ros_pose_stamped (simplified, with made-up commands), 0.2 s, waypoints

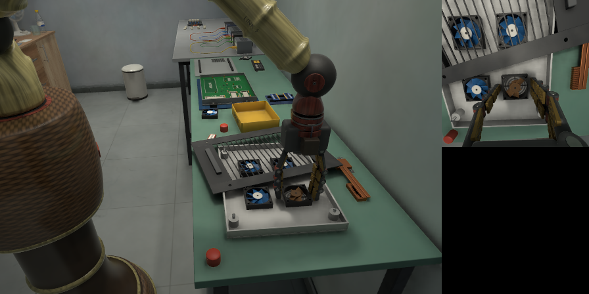R 579 -484 33, -1 0 -100, 90 -44 -1, 73. Camera 164 -875 493, 41 75 -52, 87 -49 -3
pose: {position: {x: 0.5793, y: -0.4838, z: 0.0333}, orientation: {x: -0.849, y: -0.528, z: 0.004, w: 0.002}}
gripper: {position: 0.0731}

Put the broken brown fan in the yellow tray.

pose: {position: {x: 0.5792, y: -0.4833, z: 0.0312}, orientation: {x: -0.849, y: -0.528, z: 0.003, w: 0.000}}
gripper: {position: 0.0551}
